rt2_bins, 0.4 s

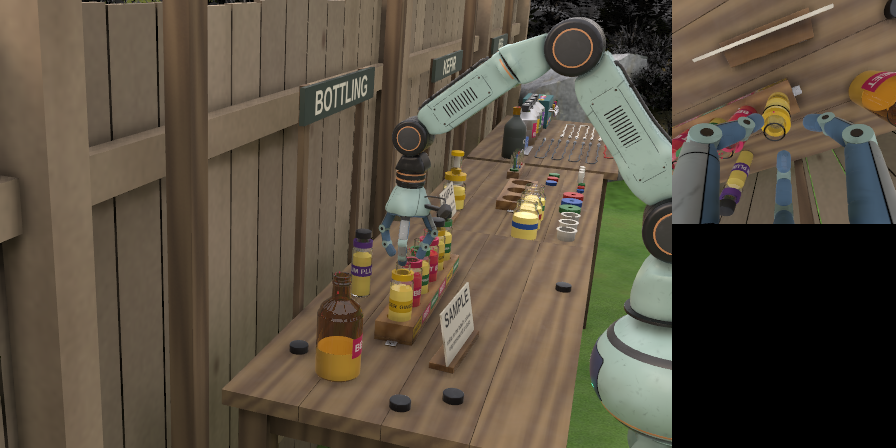R 494 -12 194, 0 0 -100, 79 61 0, 51, tips 0 -34 146, 29 17 146, -29 16 146. Base. Camera 117 1529 743, 31 -90 -30, -94 -34 4

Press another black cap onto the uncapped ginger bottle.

0 110 188 121 128 128 128 164 128 129 128 129 129 129 127 129 129 128 128 128
